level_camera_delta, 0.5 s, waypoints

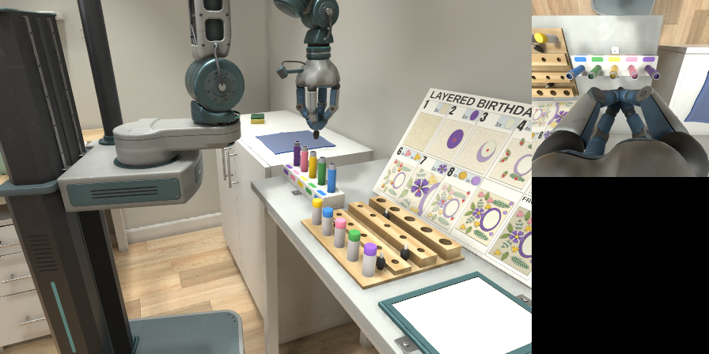R 128 222 902, 1 100 0, 42 0 91, 0, tips 0 -7 158, 8 0 158, 0 9 158, -7 0 158. Base. Camera 406, -1 38 92, 100 3 0

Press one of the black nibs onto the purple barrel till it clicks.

R457494566500500501500t500513493i483500489m500481489r518500489 B500500500
